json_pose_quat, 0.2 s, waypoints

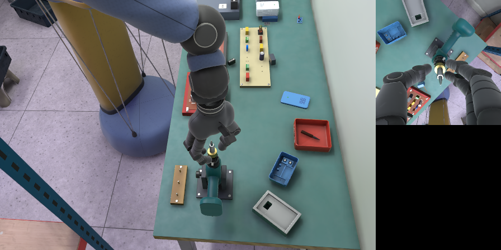R 854 -434 983, -1 0 -100, -46 -89 0, 29, tips 0 -26 176, 15 25 178, -15 25 178. Base. Camera 1122 -799 1712, -41 43 -80, 81 57 -10
{"arm": {"position": [0.854, -0.434, 0.983], "rotation": [0.000, -0.971, 0.238, 0.006], "gripper": 0.029, "thumb": [0.000, -0.026, 0.176], "index": [0.015, 0.025, 0.178], "middle": [-0.015, 0.025, 0.178]}, "base": [0.000, 0.000, 0.000]}

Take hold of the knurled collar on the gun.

{"arm": {"position": [0.852, -0.434, 0.983], "rotation": [0.001, -0.999, 0.036, 0.002], "gripper": 0.021, "thumb": [0.000, -0.022, 0.176], "index": [0.015, 0.019, 0.177], "middle": [-0.015, 0.021, 0.178]}}
